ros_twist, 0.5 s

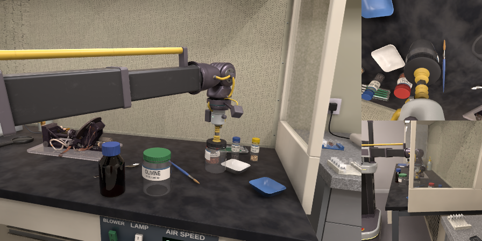R 628 591 123, 0 0 -100, -73 -69 0, 0. Camera 613 -92 337, -13 97 -22, 99 14 3

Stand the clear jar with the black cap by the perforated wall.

twist: {linear: {x: -0.154, y: 0.156, z: 0.016}, angular: {x: -0.01, y: 0.01, z: 0.70}}
gripper: {position: 0.000}
